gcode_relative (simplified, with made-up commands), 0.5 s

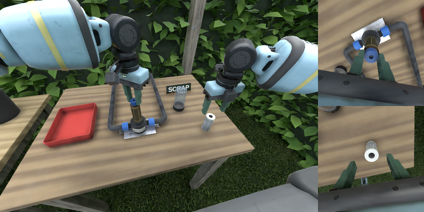R 467 -294 126, 0 -1 -100, -3 -100 0, 67. L 532 3 177, 0 1 -100, 64 77 0, 29. Base. Camera 202 -17 452, 70 -15 -69, -21 -98 0

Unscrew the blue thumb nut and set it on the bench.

T1 G91 G1 X0.0 Y-1.5 Z-53.8
T2 G91 G1 X0.1 Y-0.5 Z2.1 A0.3 B-0.4 C51.0 S0.0
